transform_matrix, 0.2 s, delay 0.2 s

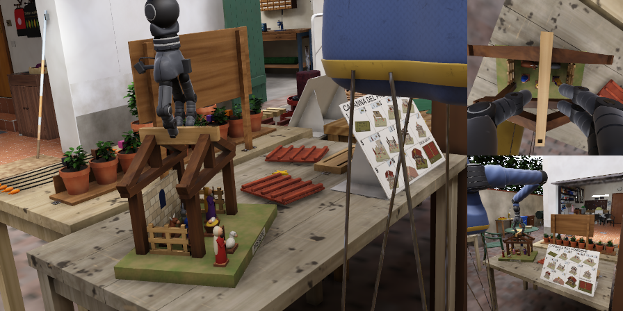R 654 98 304, 3 -4 -100, 50 -86 5, 43, tips 0 -34 176, 15 32 178, -15 32 178. Base. Camera -355 817 554, 73 -64 -26, -67 -73 -9
matrix: 0.863 0.504 0.026 0.654 0.505 -0.862 -0.045 0.098 0.000 0.052 -0.999 0.304; gripper: 0.043; thumb: 0.000 -0.034 0.176; index: 0.015 0.032 0.178; middle: -0.015 0.032 0.178
base: 0.000 0.000 0.000

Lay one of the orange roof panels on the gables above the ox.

matrix: 0.919 0.393 0.022 0.683 0.393 -0.918 -0.045 0.019 0.003 0.050 -0.999 0.336; gripper: 0.111; thumb: 0.000 -0.068 0.176; index: 0.015 0.066 0.178; middle: -0.015 0.067 0.178
